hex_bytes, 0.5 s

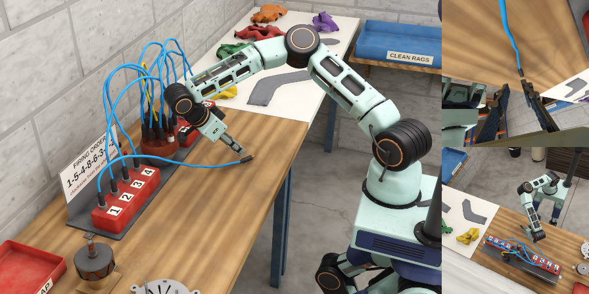R 27 831 1220, 53 77 35, -51 -4 86, 33. Base. Camera 924, -1 56 83, 100 2 0

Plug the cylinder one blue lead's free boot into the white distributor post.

7BD870A337F760B75DC2F800800800
